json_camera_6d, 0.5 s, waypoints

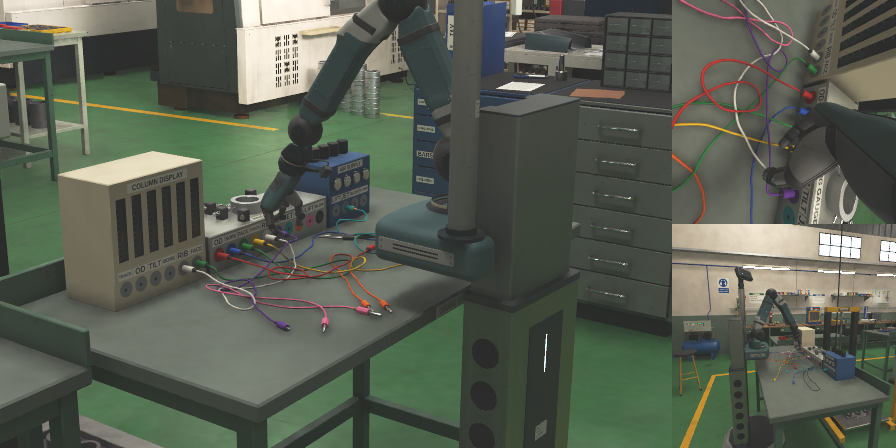R -108 6 2375, 24 73 64, -87 46 -19, 22, tips 15 20 125, 15 70 126, 6 43 74. Base. Camera 767, 0 -96 -28
{"arm": {"position": [-0.108, 0.006, 2.375], "rotation": [0.433, 0.506, -0.746, -0.868, 0.457, -0.194], "gripper": 0.022, "thumb": [0.015, 0.020, 0.125], "index": [0.015, 0.070, 0.126], "middle": [0.006, 0.043, 0.074]}, "base": [0.000, 0.000, 0.000]}

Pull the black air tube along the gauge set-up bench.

{"arm": {"position": [-0.039, -0.021, 2.473], "rotation": [-0.211, 0.497, -0.841, -0.937, 0.141, 0.319], "gripper": 0.002, "thumb": [0.015, 0.032, 0.125], "index": [0.016, 0.062, 0.126], "middle": [0.006, 0.043, 0.075]}, "base": [0.000, 0.000, 0.001]}
